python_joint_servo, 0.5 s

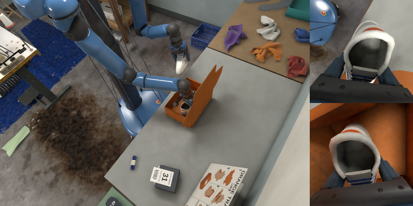R joints -21 22 69 3 -81 -61, 569 -11 895, 15 12 -98, -98 14 -13, 74. L joints -6 -14 135 -1 -107 -63, 376 189 1019, 24 -1 -97, 90 37 22, 74. Torso joints 802. Base. Camera 901 -555 2030, -41 32 -85, 79 59 -15
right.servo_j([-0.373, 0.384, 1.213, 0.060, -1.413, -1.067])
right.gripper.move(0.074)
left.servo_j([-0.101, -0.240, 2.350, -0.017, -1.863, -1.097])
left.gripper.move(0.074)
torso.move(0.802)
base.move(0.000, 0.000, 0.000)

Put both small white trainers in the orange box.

right.servo_j([-0.369, 0.433, 1.004, 0.065, -1.265, -1.089])
right.gripper.move(0.065)
left.servo_j([-0.102, -0.249, 2.341, -0.025, -1.865, -1.213])
left.gripper.move(0.065)
